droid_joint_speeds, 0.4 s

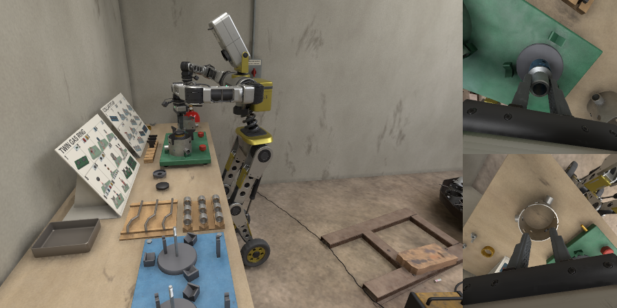R joints 118 83 -100 133 -75 101 4, 291 -310 205, 0 0 -100, -73 69 0, 33. L joints 92 7 -93 94 -88 87 -88, 385 -44 119, 0 0 -100, 10 -99 0, 28. Torso joints 427. Base. Camera 562 1429 571, -29 -87 -40, -95 31 1

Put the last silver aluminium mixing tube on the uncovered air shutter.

[0.00, 0.00, 0.00, 0.00, 0.00, 0.00, 0.00, 0.70, -0.04, 0.00, -0.03, -0.01, -0.04, -0.04, 0.00, 1.00, 0.000, 0.000, 0.000, 0.000]
